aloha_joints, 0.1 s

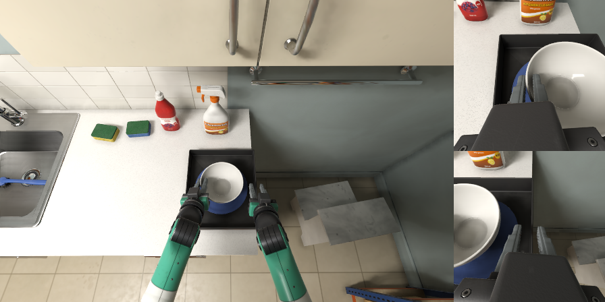R joints -16 11 73 -16 -38 28, 492 -103 995, 75 3 -66, -3 -100 -8, 26. L joints -16 15 65 -15 -32 28, 512 87 994, 77 -8 -64, 0 -99 12, 11. Torso joints 507. Base. Head 0 63. Camera 263 0 1724, 45 0 -89, 0 -100 0
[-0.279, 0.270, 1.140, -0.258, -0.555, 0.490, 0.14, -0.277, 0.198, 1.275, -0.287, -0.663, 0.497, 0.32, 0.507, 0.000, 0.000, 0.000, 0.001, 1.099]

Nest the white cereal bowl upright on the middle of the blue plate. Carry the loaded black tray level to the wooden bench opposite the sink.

[-0.276, 0.268, 1.146, -0.246, -0.555, 0.482, 0.00, -0.290, 0.208, 1.229, -0.389, -0.617, 0.518, 0.32, 0.507, 0.000, 0.000, 0.000, 0.004, 1.100]
